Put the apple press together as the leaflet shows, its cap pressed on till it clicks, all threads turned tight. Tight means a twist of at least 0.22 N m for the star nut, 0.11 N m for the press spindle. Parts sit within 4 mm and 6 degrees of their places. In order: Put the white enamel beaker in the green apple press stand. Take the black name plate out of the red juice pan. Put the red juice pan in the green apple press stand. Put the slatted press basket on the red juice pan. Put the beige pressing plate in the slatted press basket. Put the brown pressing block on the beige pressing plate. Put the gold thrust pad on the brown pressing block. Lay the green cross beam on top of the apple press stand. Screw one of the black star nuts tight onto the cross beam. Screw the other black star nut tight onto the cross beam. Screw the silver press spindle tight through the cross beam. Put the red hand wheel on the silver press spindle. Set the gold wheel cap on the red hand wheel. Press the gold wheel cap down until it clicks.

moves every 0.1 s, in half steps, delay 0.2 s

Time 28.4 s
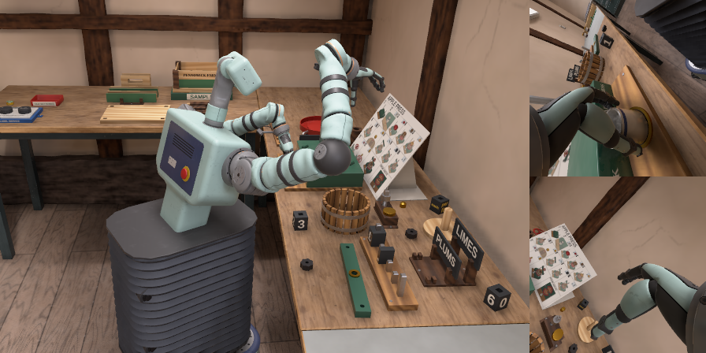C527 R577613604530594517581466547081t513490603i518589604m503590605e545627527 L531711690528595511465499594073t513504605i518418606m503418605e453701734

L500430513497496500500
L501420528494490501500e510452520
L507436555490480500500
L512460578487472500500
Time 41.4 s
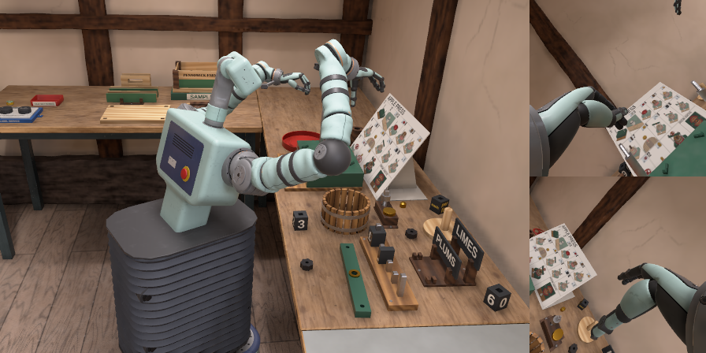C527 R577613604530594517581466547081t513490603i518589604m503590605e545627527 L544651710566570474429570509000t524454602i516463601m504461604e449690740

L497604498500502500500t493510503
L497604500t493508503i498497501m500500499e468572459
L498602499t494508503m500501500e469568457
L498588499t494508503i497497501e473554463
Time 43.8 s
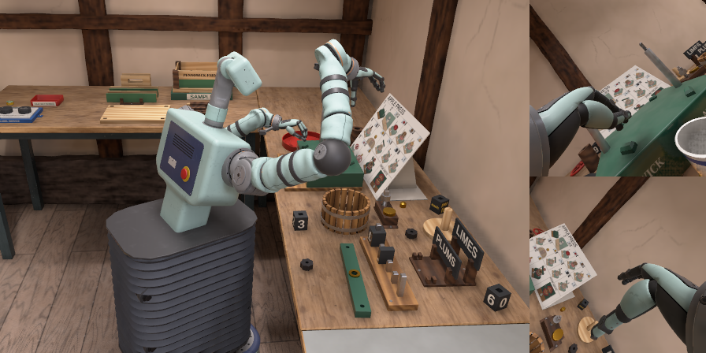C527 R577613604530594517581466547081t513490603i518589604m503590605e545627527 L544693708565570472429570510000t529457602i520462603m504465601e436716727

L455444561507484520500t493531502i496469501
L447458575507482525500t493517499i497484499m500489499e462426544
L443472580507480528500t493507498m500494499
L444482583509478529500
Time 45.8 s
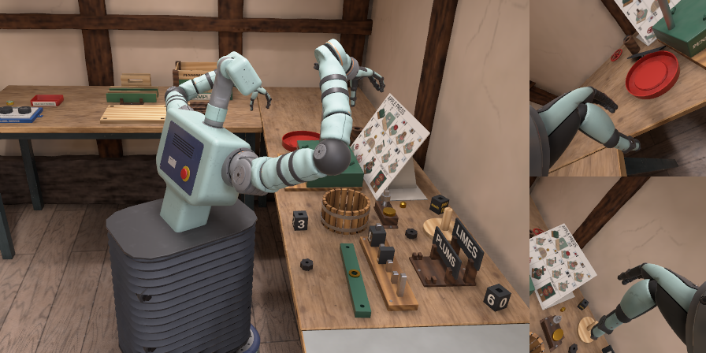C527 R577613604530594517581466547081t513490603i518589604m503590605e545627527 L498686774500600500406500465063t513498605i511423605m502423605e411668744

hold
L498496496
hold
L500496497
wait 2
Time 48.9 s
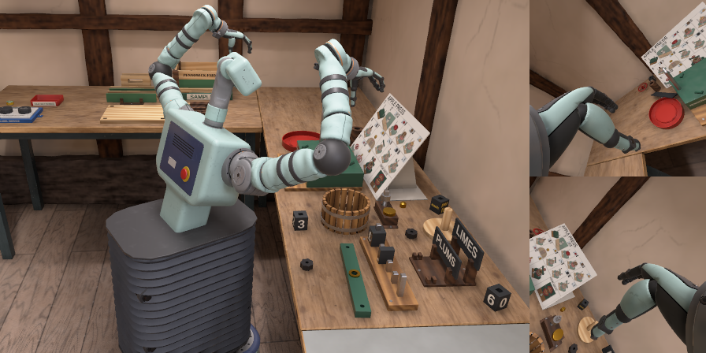C527 R577613604530594517581466547081t513490603i518589604m503590605e545627527 L479621743523597511413526459063t513498605i511423605m502423605e400639735

B495495468
B494494458
B493493448
B492493440
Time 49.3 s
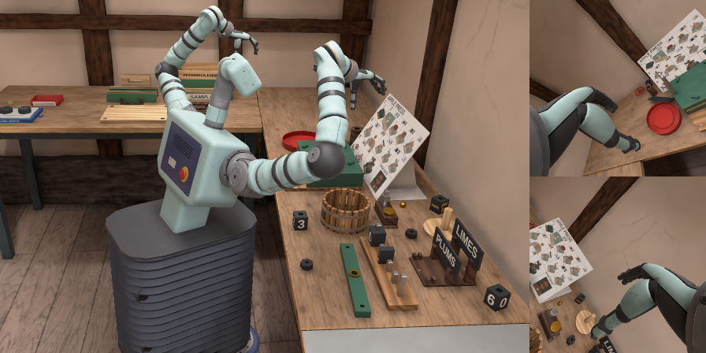C527 R576613592531594514585466541081t513490603i518589604m503590605e536627515 L489621738524597509410526465063t513498605i511423605m502423605e411639736

B491492434
B490491429
B490490426
B489490423
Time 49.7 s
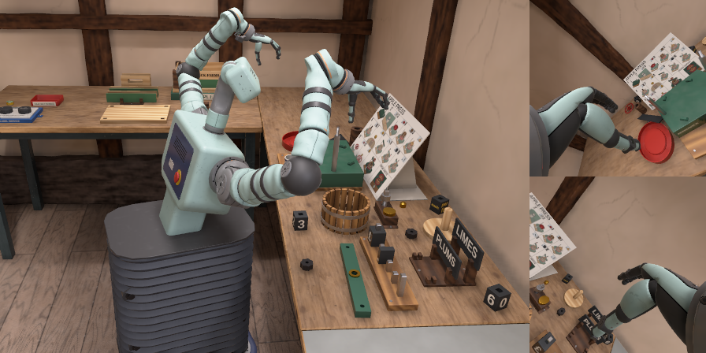C527 R571613565533594509590466527081t513490603i518589604m503590605e522627499 L509621724525597505405526481063t513498605i511423605m502423605e430639735

B489490423
B489490425
B490491429
L496498502498500499500 B491492433
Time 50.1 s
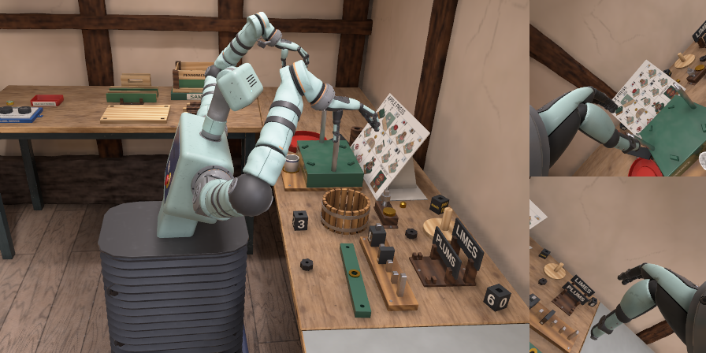C527 R557613529534594502594466505081t513490603i518589604m503590605e493627477 L533621699526597499403526503063t513498605i511423605m502423605e458639728

B492492439
B493493447
B494494456
B495496466
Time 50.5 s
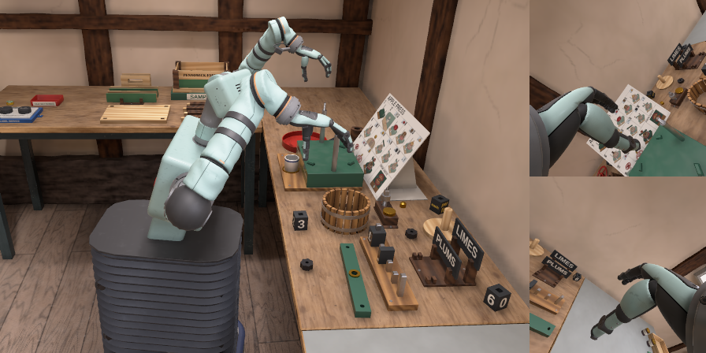C527 R537613502534594494593466485081t513490603i518589604m503590605e463627464 L549620672525596493406526523063t513498605i511423605m502423605e482639716

B497497477
B498498488
hold
hold
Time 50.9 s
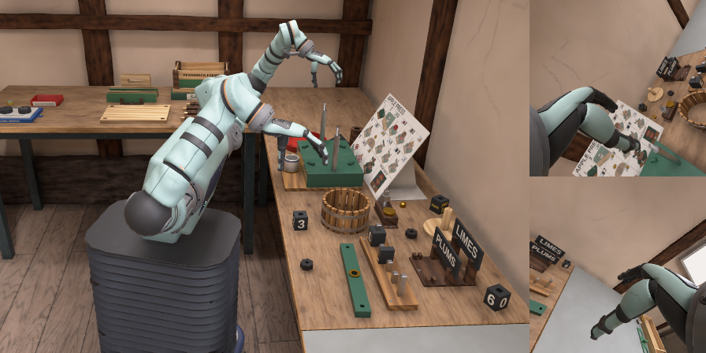C527 R524613489533594491591466475081t513490603i518589604m503590605e447627459 L555620657525596491409526533063t513498605i511423605m502423605e493639708

hold
L497498500
hold
hold
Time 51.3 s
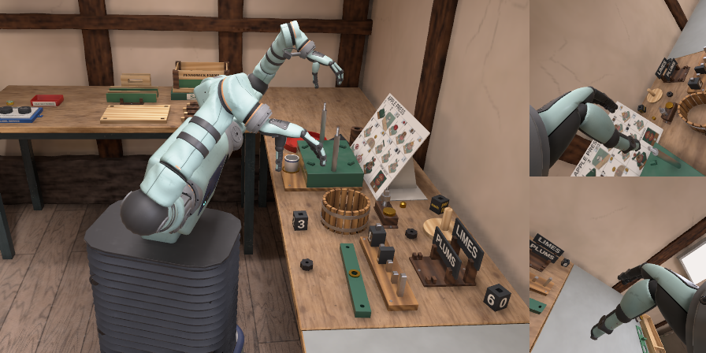C527 R523613489533594490590466475081t513490603i518589604m503590605e446627459 L555621656525596490410526534063t513498605i511423605m502423605e494639708

R497498498
R499502492503500500500
R503510480508500503500
R506522465514500505500
R510534450519500504500
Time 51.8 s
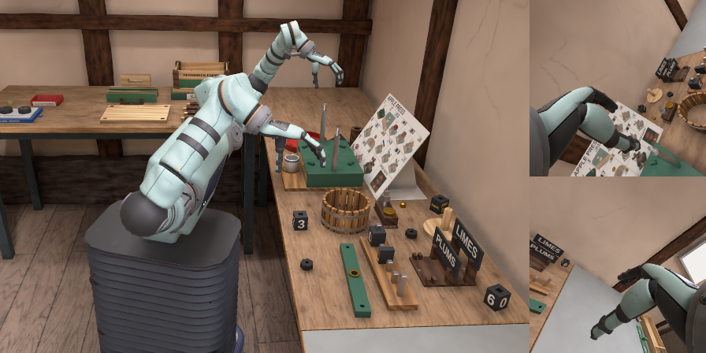C527 R524613487532594492591467474081t513490603i518589604m503590605e446627459 L555621656525596490410526534063t513498605i511423605m502423605e494639708

R514544441524500505500
R519558434529498504500
R524574433534496505500e493562475
R534588438538494503500e506572475
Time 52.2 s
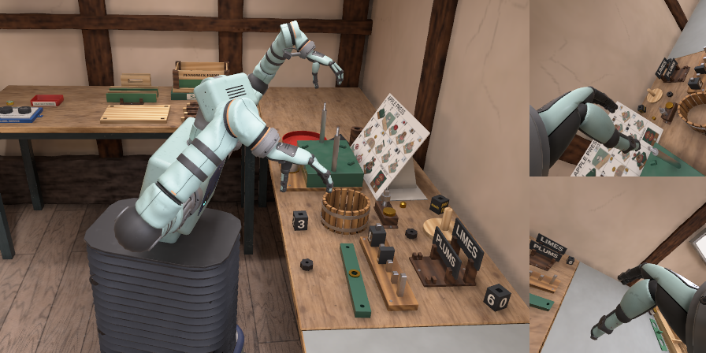C527 R527622476528596508592475470081t513490603i518589604m503590605e443634455 L555621656525596490410526534063t513498605i511423605m502423605e494639708

R550604450540490503500e515580476
R558618466542488504500e523580482
R564624488542486501500e535582486
R572628511539484501500e545584493
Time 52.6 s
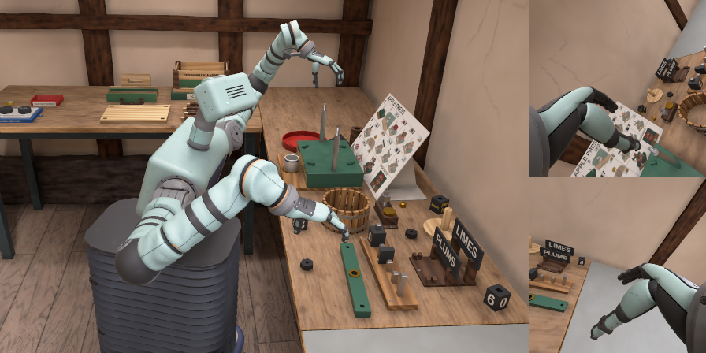C527 R536643465524590537594487470081t513490603i518589604m503590605e443650450 L555620656525596490410526534063t513498605i511423605m502423605e494639708

R575626536536482502500e557578500
R576622559532482501500e564572508
R573616576527482500500e565564513
R566602586522482501500e566554519
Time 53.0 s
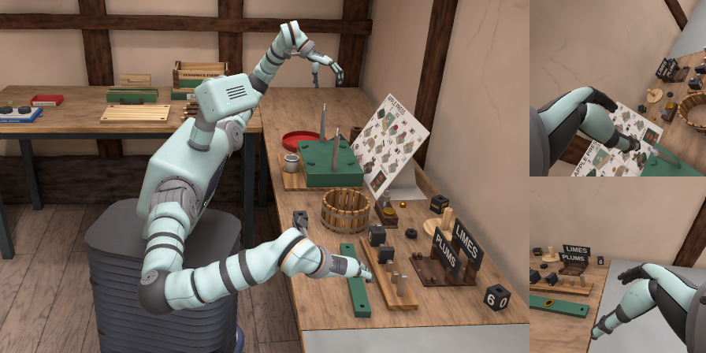C527 R555675472514573567598497482081t513490603i518589604m503590605e457671449 L555621656525596491410526534063t513498605i511423605m502423605e494639708

R554588588516482502500e563546522
R544572585512484501500e556534522
R531558575507488500500e547526520
R520542557504492501500e535518516
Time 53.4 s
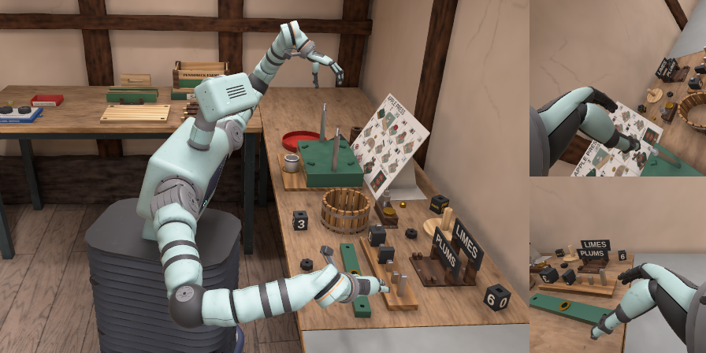C527 R566693490504564577600500495081t513490603i518589604m503590605e467679452 L555621656525596491410526534063t513498605i511423605m502423605e494639708

R511526538503494500500e524510511
R504510518e514506508
R499500504
hold
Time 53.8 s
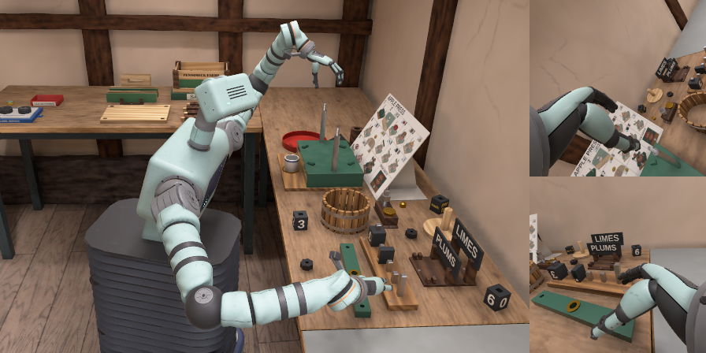C527 R571701501499561579600500501081t513490603i518589604m503590605e475683456 L555621656525596491410526534063t513498605i511423605m502423605e494639708

hold
hold
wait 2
R497496498
hold
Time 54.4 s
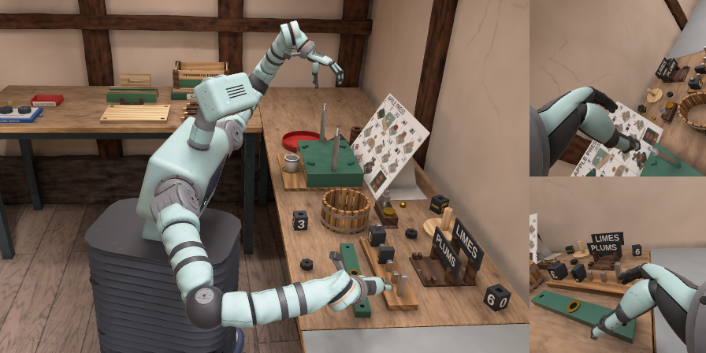C527 R571702501499561579600500501081t513490603i518589604m503590605e475683456 L555621656525596490410526534063t513498605i511423605m502423605e494639708

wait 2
Rt500505501i500495501m500495500
Rt500510501i500490501m500489500
Rt500508501i500489501m500488500
Rt500505500i500495500m500495500
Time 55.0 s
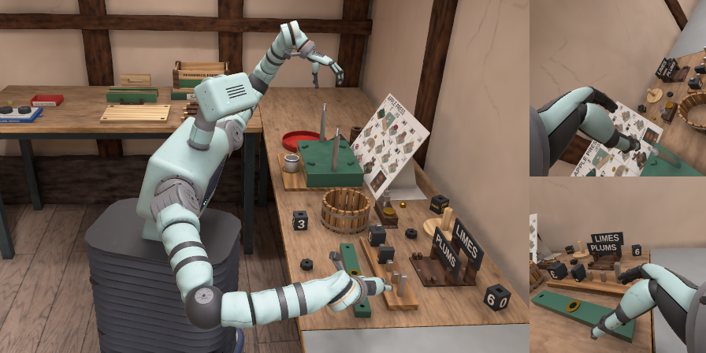C527 R571702501499561579600500501081t513492604i518586605m503587605e475683456 L555621656525596491410526534063t513498605i511423605m502423605e494639708

Rt500504500i500497500m500496500
Rt500507501i500497500m500498500
Rt500501500i500499500
Rt500506500i500497500m500498500
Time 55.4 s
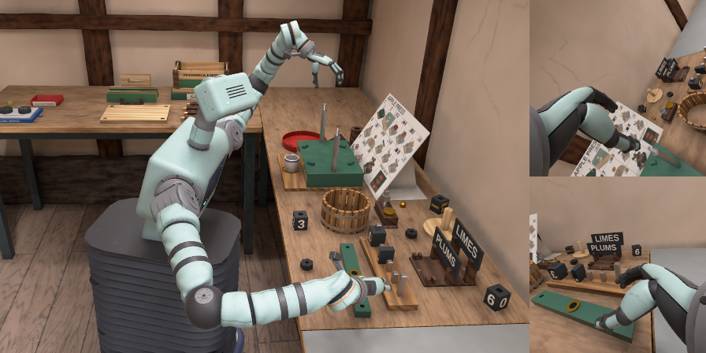C527 R571701501499561579600500501063t513501605i518577606m503577605e475683456 L555621656525596491410526534063t513498605i511423605m502423605e494639708

R498504499t500513500i500492501m500496500
R500518500t500499500i500499500m500499500
R502534501500498500500i500503500m500501500
R500550500i500505499
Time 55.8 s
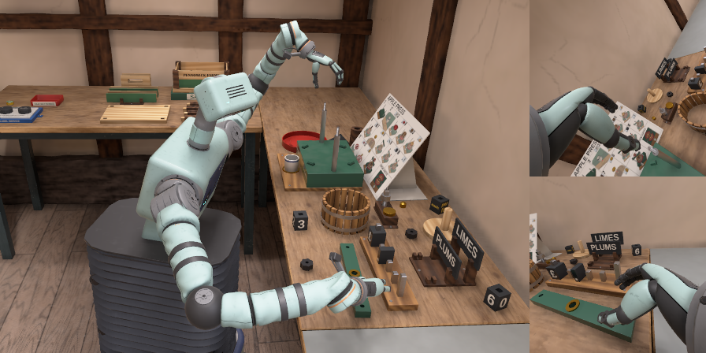C527 R571704501499561579600500501050t513510605i518571606m504574605e475684456 L555621656525596490410526534063t513498605i511423605m502423605e494639708

R500552500
R498542499
R497532500
R497524500
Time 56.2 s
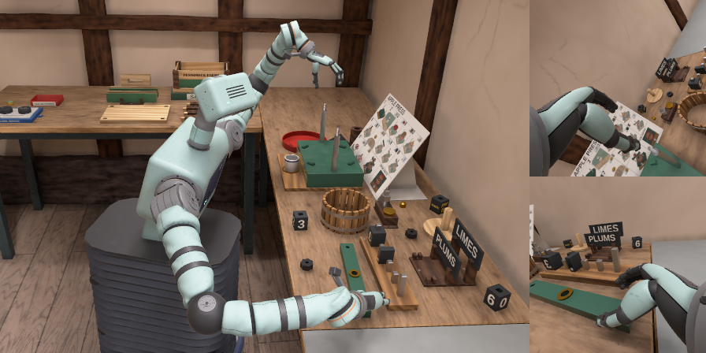C527 R571715501498561579600500502061t513503605i518576605m504576605e476691458 L555621656525596491410526534063t513498605i511423605m502423605e494639708

R497516500
hold
hold
hold
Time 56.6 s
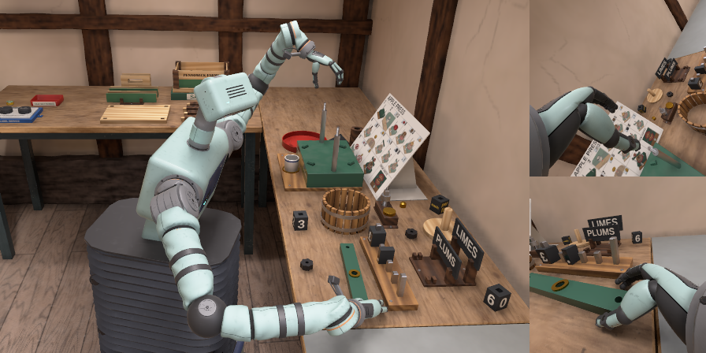C527 R571719501498561579600500502061t513502605i518576605m504576605e475693459 L555621656525596490410526534063t513498605i511423605m502423605e494639708

Rt500503500i500494500m500495500
hold
Ri500494500m500495500
Rt500503500i500495500m500495500
Ri500495500m500495500
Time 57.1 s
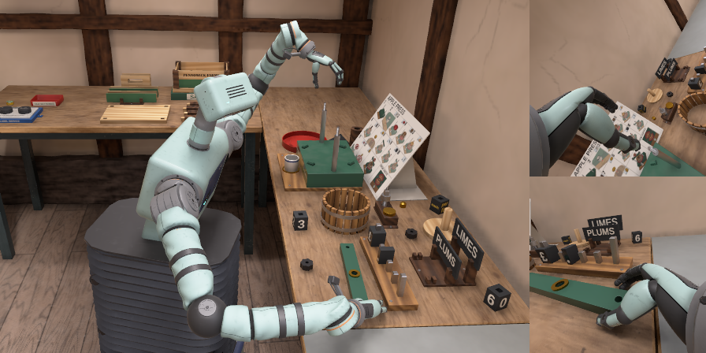C527 R571719501498562579600500502054t513505605i518571605m504571605e475693459 L555621656525596490410526534063t513498605i511423605m502423605e494639708

Rt500503500i500495500m500495500
Rt500503500i500495500m500495500
Ri500495500m500495500
R499498502t500503500i500495500m500495500
